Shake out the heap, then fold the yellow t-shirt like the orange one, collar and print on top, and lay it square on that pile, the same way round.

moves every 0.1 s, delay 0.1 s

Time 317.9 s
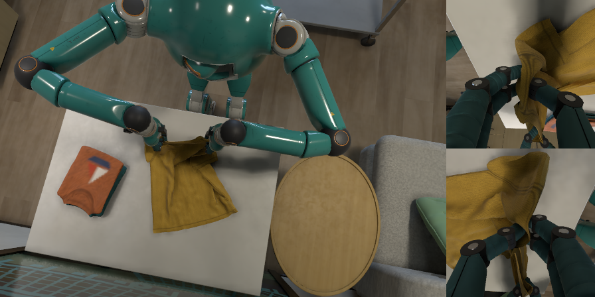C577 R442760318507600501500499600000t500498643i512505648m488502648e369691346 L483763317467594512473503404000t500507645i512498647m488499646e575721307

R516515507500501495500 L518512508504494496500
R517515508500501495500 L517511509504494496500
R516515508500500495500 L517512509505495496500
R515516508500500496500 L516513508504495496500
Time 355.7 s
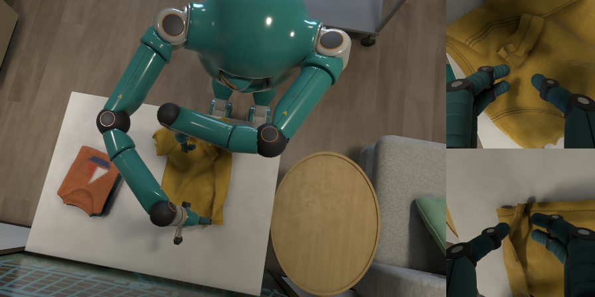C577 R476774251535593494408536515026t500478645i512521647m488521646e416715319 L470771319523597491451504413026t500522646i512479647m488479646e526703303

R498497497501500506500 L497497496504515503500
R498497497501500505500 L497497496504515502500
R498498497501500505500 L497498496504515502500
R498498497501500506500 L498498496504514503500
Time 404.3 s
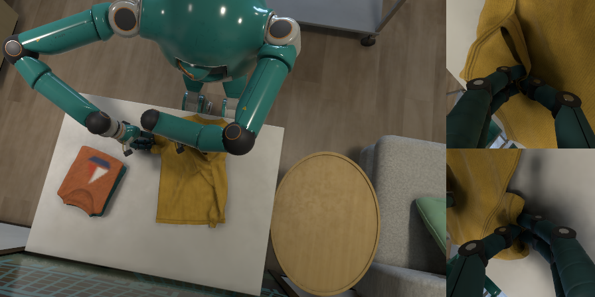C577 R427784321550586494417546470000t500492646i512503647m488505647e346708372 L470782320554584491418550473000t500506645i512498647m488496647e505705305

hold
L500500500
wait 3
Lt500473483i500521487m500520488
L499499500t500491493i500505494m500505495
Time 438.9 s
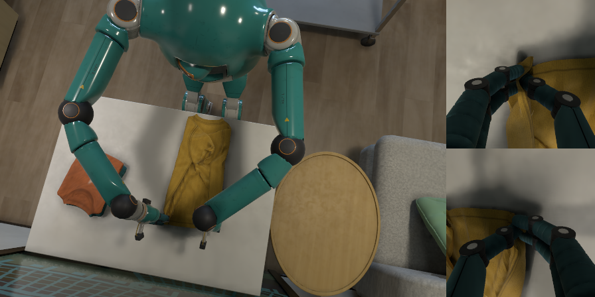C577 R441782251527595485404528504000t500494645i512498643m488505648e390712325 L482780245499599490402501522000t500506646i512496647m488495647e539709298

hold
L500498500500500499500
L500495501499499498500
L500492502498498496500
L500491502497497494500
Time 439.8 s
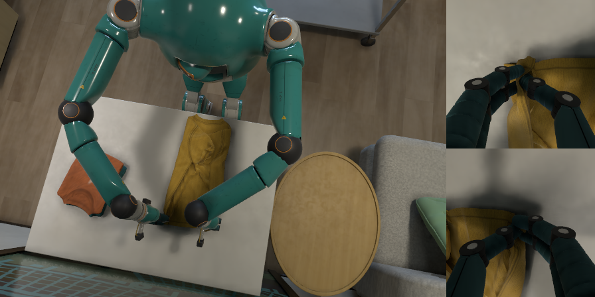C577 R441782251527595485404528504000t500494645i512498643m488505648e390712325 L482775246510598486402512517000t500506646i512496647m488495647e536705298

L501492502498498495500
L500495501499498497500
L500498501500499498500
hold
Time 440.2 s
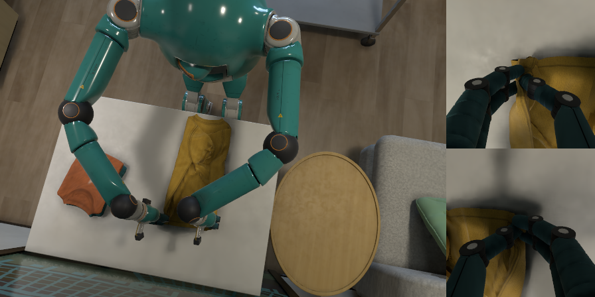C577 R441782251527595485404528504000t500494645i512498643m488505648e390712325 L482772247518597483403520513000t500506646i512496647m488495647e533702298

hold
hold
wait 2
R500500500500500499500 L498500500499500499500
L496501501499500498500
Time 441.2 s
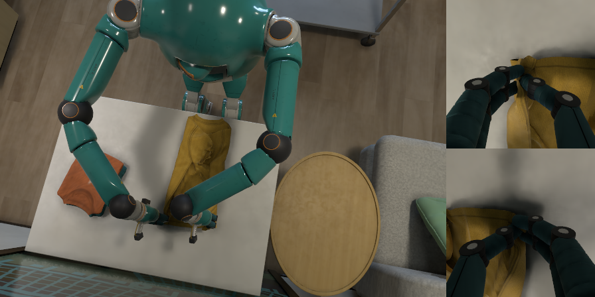C577 R441782251529595485405530505000t500494645i512498643m488505648e389713325 L480773248524595481404526512000t500506646i512496647m488495647e528703299

R499500500499500497500e496499501 L492507502496498493500
L492507502496499493500
R500500500500500498500 L493508502497499494500
L493509501498499495500
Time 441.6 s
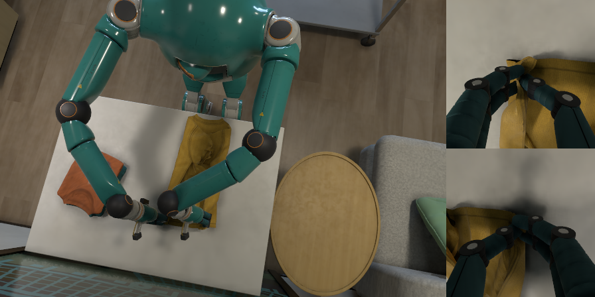C577 R440782251532593484406533504000t500494645i512498643m488505648e388712326 L477775249535591477408537508000t500506646i512496647m488496647e518705300

R500500500500500498500 L495510501498500495500
L495509501498500495500
R500500500499500499500 L496507501498499497500
L498505501499499498500
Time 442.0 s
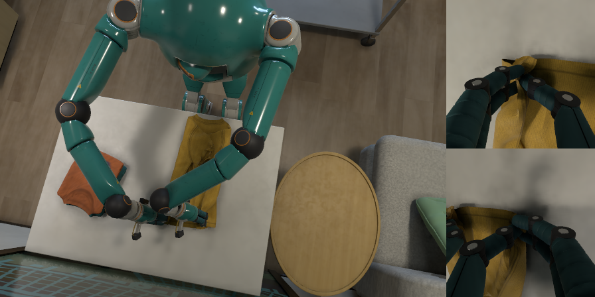C577 R441782252535593485407536504000t500494645i512498643m488505648e387713326 L474779249542587475411544506000t500506646i512496647m488496647e511709303

L500503500499500499500
hold
hold
hold
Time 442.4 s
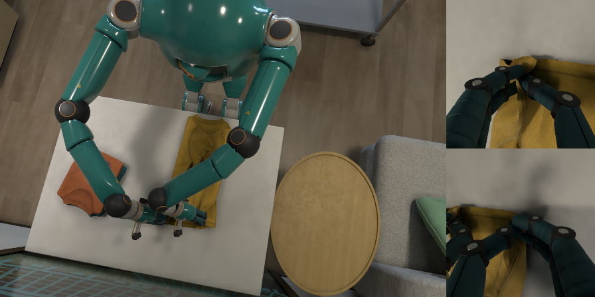C577 R441782251535592484407536503000t500494645i512498643m488505648e386713326 L474781249543586474411546505000t500506646i512496647m488496647e509710303

Lt500468478i500526484m500525485
Lt500478486i500516490m500516490
Lt500500496i500496497m500497497
Lt500516499i500483499m500483499
Lt500519500i500481500m500481500
Lt500518501i500483501m500483501
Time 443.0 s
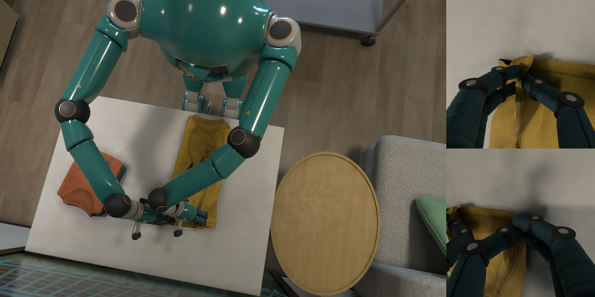C577 R441782251535592484407536503000t500494645i512498643m488505648e386713326 L474781249543586474411546505001t500509644i512492645m488491645e509710303

Lt500507501i500492501m500493501
Li500498500
L499500500
Lt500499500m500501500
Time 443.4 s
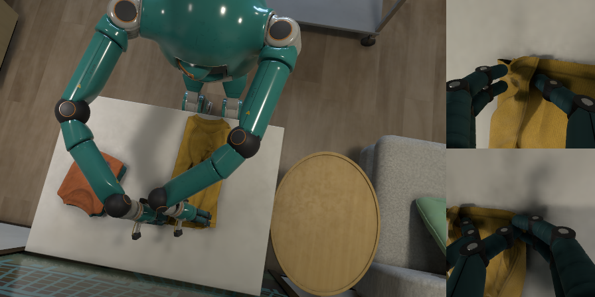C577 R441782251535592484407536503000t500494645i512498643m488505648e386713326 L474781249543586474411546505032t500525645i512476647m488476647e509710303

hold
L500499500
L499498500
L499498500
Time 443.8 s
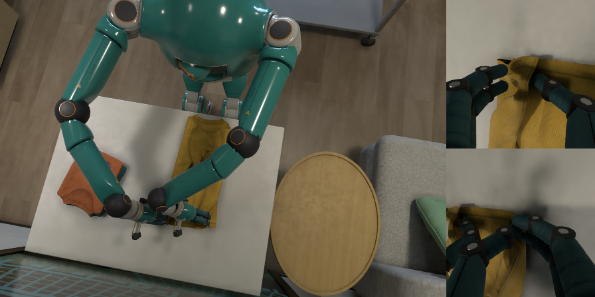C577 R441782251535592484407536503000t500494645i512498643m488505648e386713326 L474780249543586474411546505031t500524645i512477647m488477647e509710303

L498498500
L498496500
L497493501
L496492501
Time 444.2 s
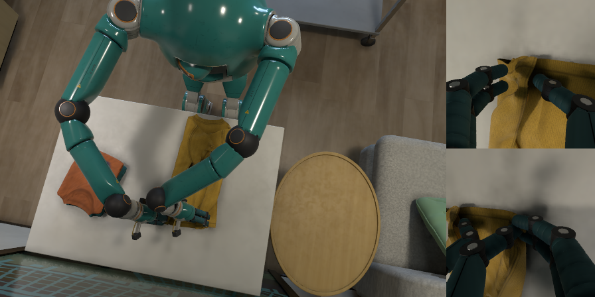C577 R441782251535592484407536503000t500494645i512498643m488505648e386713326 L473779249543586474411546505031t500524645i512477646m488477647e508710304

L495492501
L497495500
L499498500
hold
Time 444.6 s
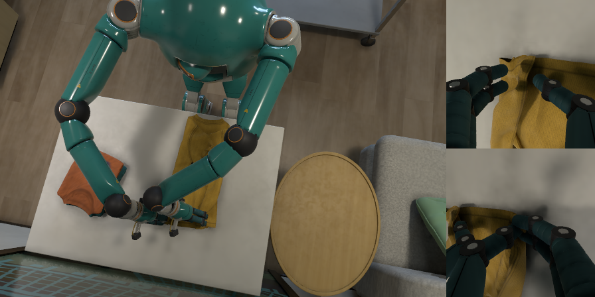C577 R441782251535592484407536503000t500494645i512498643m488505648e386713326 L471776249543586474411546505031t500524645i512477646m488477647e507708304

hold
L500499500500499500500
L501497500
R500499500 L501495500500498501500
R500499500500500501500 L502493499500496502500
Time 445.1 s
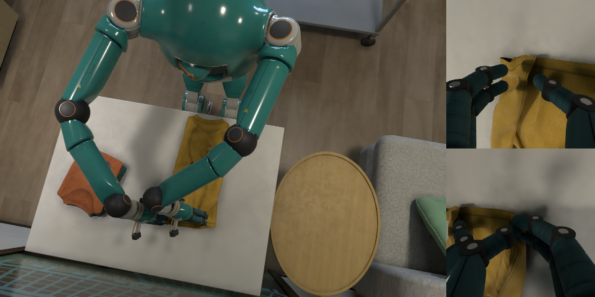C577 R441782251535592484407536503000t500494645i512498643m488505648e386713326 L471776250543586474411546504031t500524645i512477646m488477647e507708304

R500498500 L503491499500495503500
R500498500500500502500 L504490499500494503500
R500497500500501502500 L505491499500494504500
R501497500500501503500 L505492498500493504500
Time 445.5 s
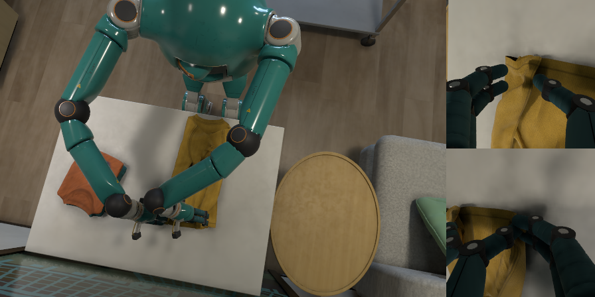C577 R441782251533593484406534503000t500494645i512498643m488505648e387712326 L473772249542588477410543498031t500524645i512477646m488477647e509706303

R501497500500501504500 L507493498499490506500
R502496500500501505500 L508494499499487507500
R502495500500501505500 L511494498500486508500
R503495500500501506500 L512495497500486508500
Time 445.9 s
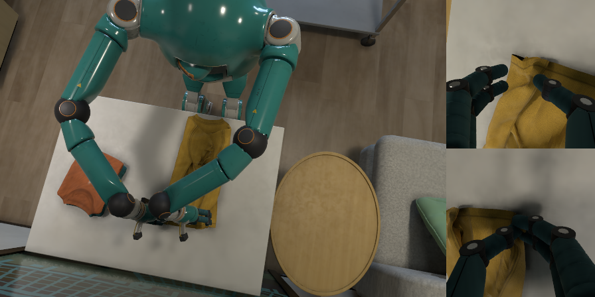C577 R441780251528595483404529505000t500494645i512498643m488505648e388710325 L475769249537591482408535484031t500524645i512477646m488477647e514703302

R503495501500502506500 L513495496499486508500
R504495500500502506500 L514496497499486507500
R503495500500502506500 L515496497500486507500
R503496500500501506500 L515496497500486508500e521494496
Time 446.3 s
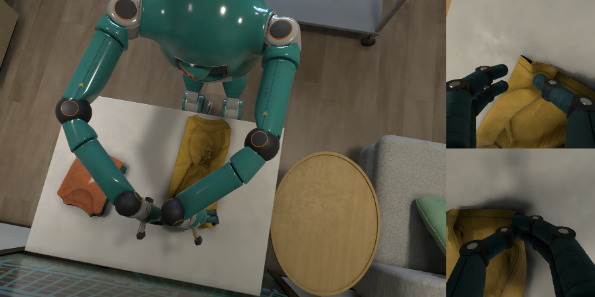C577 R442778251519597482402521507000t500494645i512498643m488505648e391707324 L480767248530595488409524465031t500524645i512477646m488477647e522702300

R503496500500501506500 L514497497499486508500
R504497500500502506500 L514498497499486508500
R504497500500502506500 L514498497500486508500
R504500500500502506500 L514499497500486508500
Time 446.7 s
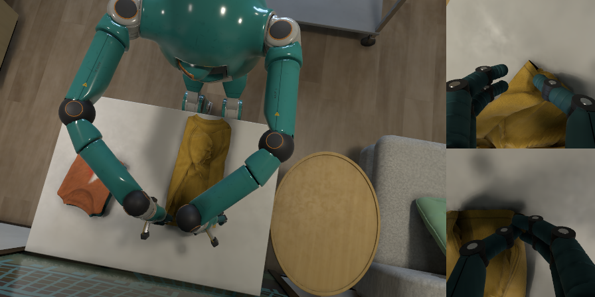C577 R443776251510598482401512509000t500494645i512498643m488505648e395704322 L486766246520598492417513446031t500524645i512477646m488477647e531700298

R504500500500502507500 L512500498499485508500
R504500499500502507500 L512501498499484508500
R505501499500502507500 L512500498499484509500
R505501500500502508500 L513501498499485509500
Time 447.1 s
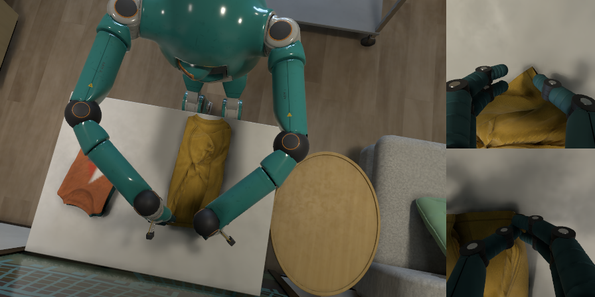C577 R444776251500598481401502512000t500494645i512498643m488505648e400702321 L492765245510599495430503429031t500524645i512477646m488477647e541700298

R506501500500502508500 L512501497500485509500
R506502500500502508500 L512500497500484509500
R506502499500502508500 L512501498499484509500
R506502499499502508500 L512501498499484509500
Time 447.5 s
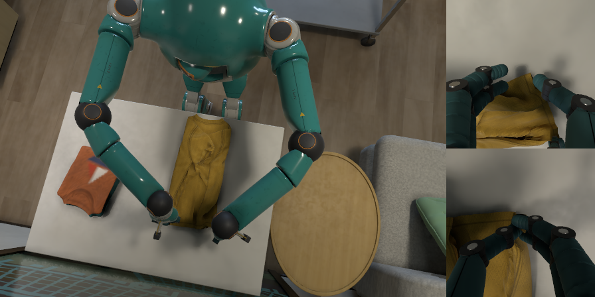C577 R446777251488598481402491515000t500494645i512498643m488505648e408702319 L497766244498600495448495415031t500524645i512477646m488477647e551701299

R506503499499502507500 L511502498499485508500
R506503499500502507500 L511502498500485508500
R505503499500501506500i500484490 L509502498500487507500
R505502500500501505500 L508502498499489506500
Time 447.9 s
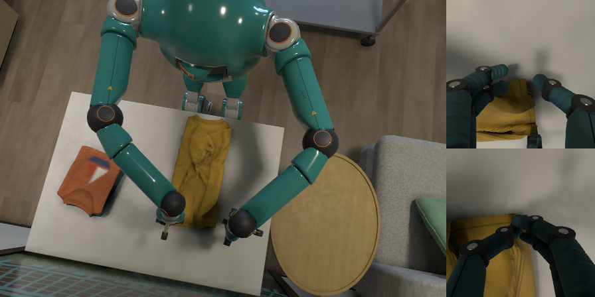C577 R448778250477595481404480518000t500494645i512498643m488505648e416703318 L501766243487599492470488405031t500524645i512477646m488477647e561702301

R503502500500501504500 L505501499499493504500
R502501500500501503500 L504501500500495503500
R501501499 L502501500
hold
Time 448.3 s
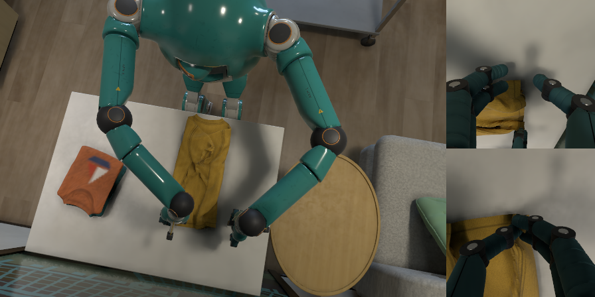C577 R449778250471594481405474519000t500494645i512498643m488505648e421704318 L503767243481598490483486402031t500524645i512477646m488477647e566703303

hold
hold
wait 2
R501501500500501502500
R503503500500501504500
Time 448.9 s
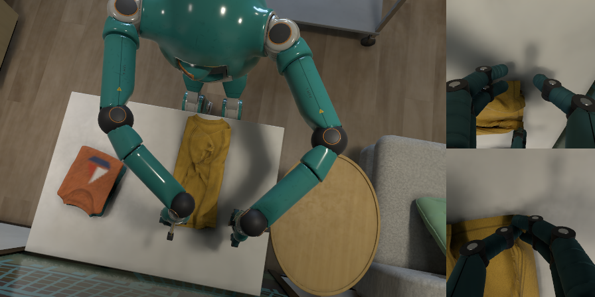C577 R450779250471594481405474519000t500494645i512498643m488505648e422704317 L504767243481598490484486402031t500524645i512477646m488477647e566703303

R506505499500502507500
R507507499500503508500
R507508499500503509500
R506507499499503509500
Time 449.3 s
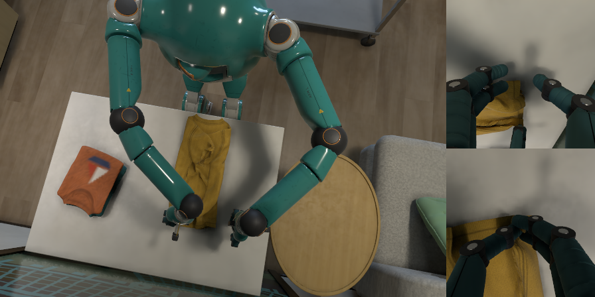C577 R452780250462591482408466522000t500494645i512498643m488505648e430707318 L504767243481598490483486402031t500524645i512477646m488477647e566703303

R506505500499502507500
R504504500500502505500
R502502499500501503500
R501501500
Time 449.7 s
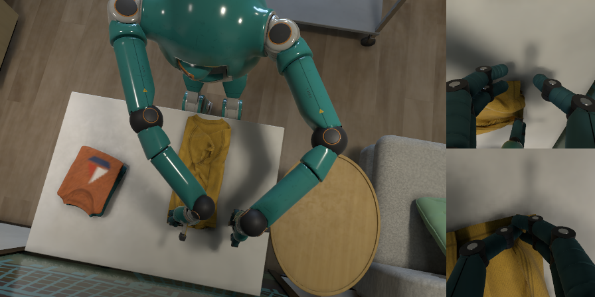C577 R454782250453586483413457525000t500494645i512498643m488505648e442713320 L504767243481598490483486402031t500524645i512477646m488477647e566703303

hold
hold
hold
hold
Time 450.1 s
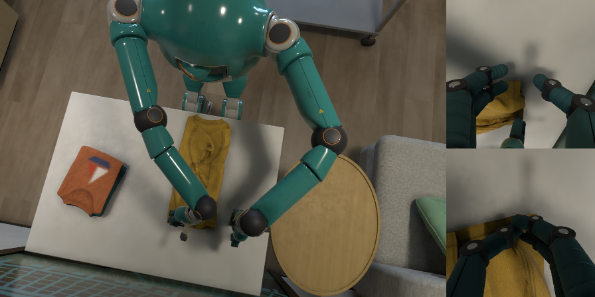C577 R454783250452586483414456525000t500494645i512498643m488505648e443713320 L504767243481598490483486402031t500524645i512477646m488477647e566703303

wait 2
Rt500525484i500488493m500477487
Rt500507494i500504499m500494494
Rt500488500i500519503m500512499
Rt500481501i500523503m500517499
Rt500479502i500525503m500519500
Rt500489501i500513501m500511500
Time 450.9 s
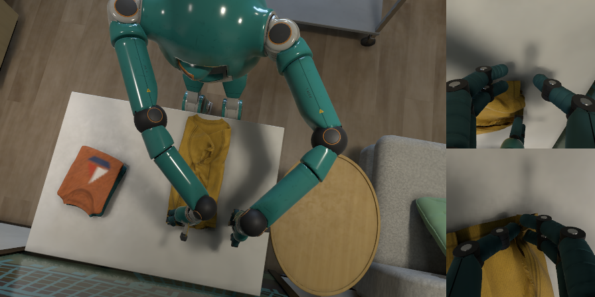C577 R454783250452586483414456525009t500486644i512512645m488513646e443713320 L504767243481598490483486402031t500524645i512477646m488477647e566703303

Ri500504500m500504500
Rt500501500
Ri500499500
R501499500
R501498500
hold
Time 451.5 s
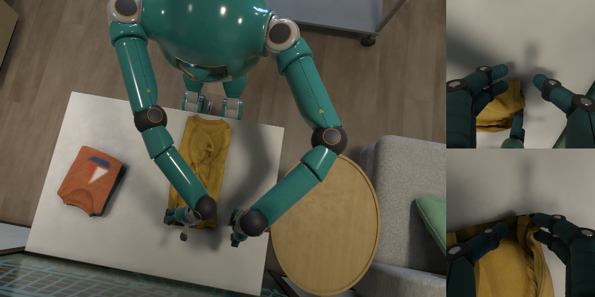C577 R454783250451586483414456525030t500476645i512523646m488524646e443713320 L504767243481598490483486402031t500524645i512477646m488477647e566703303

R500498500
R500497500
R501496500
R503495500
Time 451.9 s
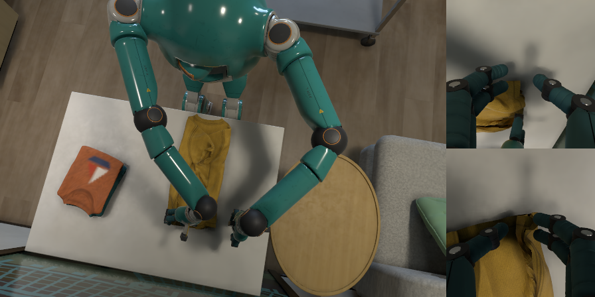C577 R454782250451586483414456525030t500476645i512523646m488524646e443713320 L504767243481598490483486402031t500524645i512477646m488477647e566703303

R504493500
R504492501
R502493501
hold
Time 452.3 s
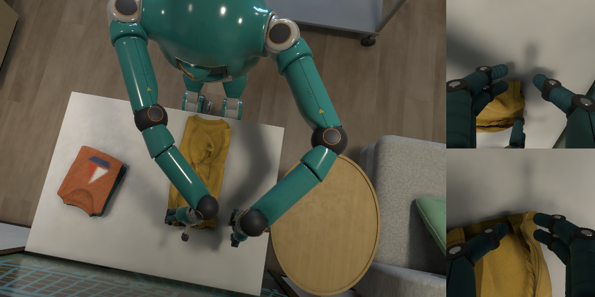C577 R456779250452586483414456525030t500476645i512523646m488524646e444711320 L504767243481598490483486402031t500524645i512477646m488477647e566703303

hold
hold
R500497500500502499500
R500493500499504498500
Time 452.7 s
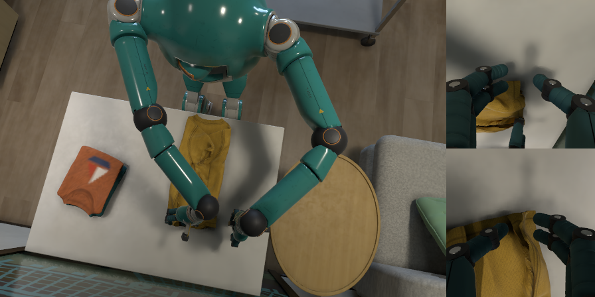C577 R456778250452586483414456526030t500476645i512523646m488524646e443711320 L504767243481598490483486402031t500524645i512477646m488477647e566703303

R500488500499506497500
R498486500499509495500
R497488500499512493500
R496491500498514492500
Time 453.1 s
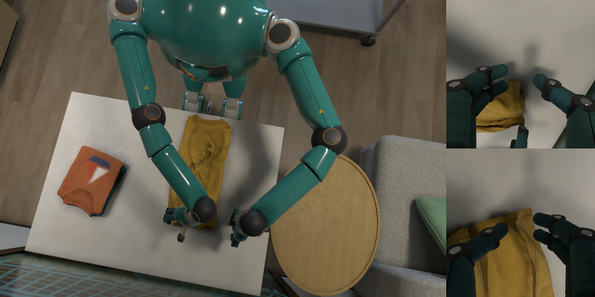C577 R455773250455588487415462536030t500476645i512523646m488524646e443708320 L504767243481598490483486402031t500524645i512477646m488477647e566703303

R497493500498515492500
R496494499498515492500
R496496499498515491500
R495496499498515491500
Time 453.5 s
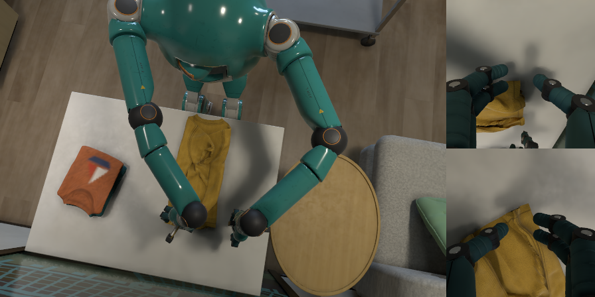C577 R454770250464593493421473555030t500476645i512523646m488524646e441707320 L504767243481598490483486402031t500524645i512477646m488477647e566703303

R495496499498516491500
R496497499498516492500
R496498499498516492500
R496499499498515491500
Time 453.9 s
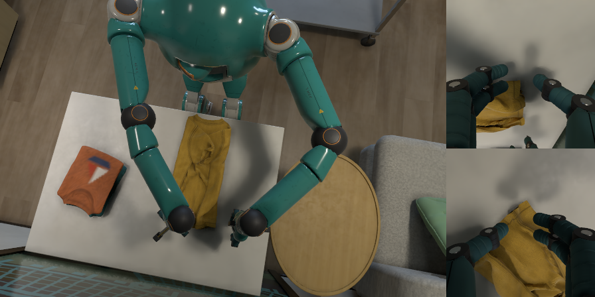C577 R452769249474597497434484573030t500476645i512523646m488524646e437705319 L504767243481598490483486402031t500524645i512477646m488477647e566703303

R496499500498515491500
R496499500498515491500
R497500500498515491500
R497500499498516491500
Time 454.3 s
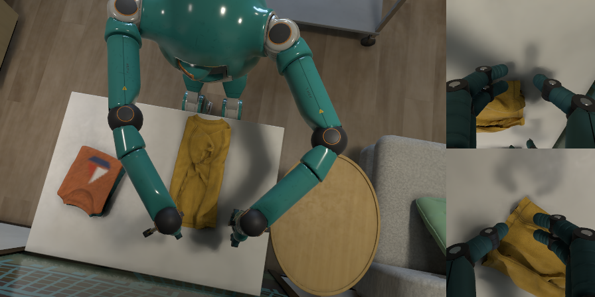C577 R451768249487599499450495587030t500476645i512523646m488524646e428704318 L504767243481598490483486402031t500524645i512477646m488477647e566703303

R497500499498516491500
R497500499498515491500
R496501500498515492500
R497501500498515491500
